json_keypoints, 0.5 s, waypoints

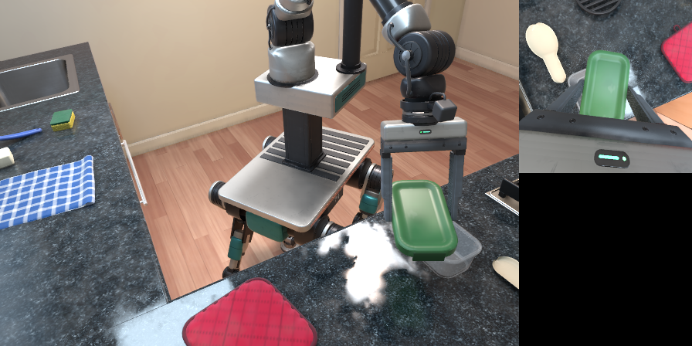R 425 508 130, 29 20 -94, 47 -88 -4, 97. Camera 990 613 638, -62 -51 -60, -57 82 -10
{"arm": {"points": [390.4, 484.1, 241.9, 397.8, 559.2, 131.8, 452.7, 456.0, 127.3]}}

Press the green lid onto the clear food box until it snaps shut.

{"arm": {"points": [367.6, 494.9, 238.4, 346.9, 566.4, 129.6, 429.0, 495.1, 121.8]}}
